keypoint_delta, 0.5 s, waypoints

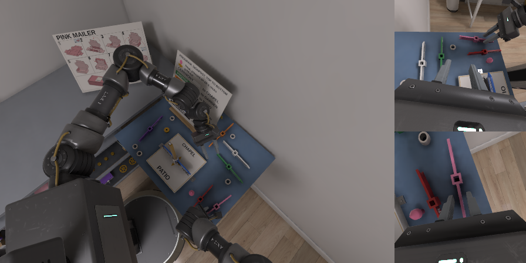R 68 931 -15, 35 91 24, 57 0 -82, 29. L 79 805 229, 32 71 -63, -89 0 -45, 44. Base. Camera 961, 2 92 38, 100 -2 0

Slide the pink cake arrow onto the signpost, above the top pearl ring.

R499513499517501477484501525 L500500500500500500499500500 B500500500
